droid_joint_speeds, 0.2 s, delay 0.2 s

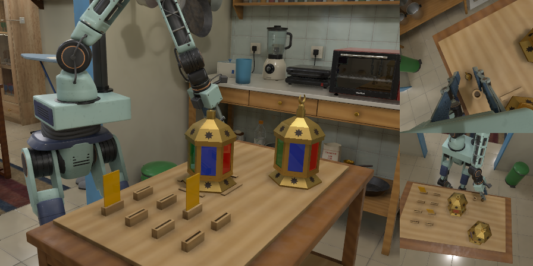R joints -64 32 -27 124 81 35 -123, 318 389 113, -3 47 -88, 100 6 0, 40. Torso joints 388. Camera 1311 -483 480, -75 60 -28, 62 79 2

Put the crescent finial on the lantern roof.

[0.00, 0.00, 0.00, -0.01, -0.03, 0.01, 0.01, 0.71, 0.000]
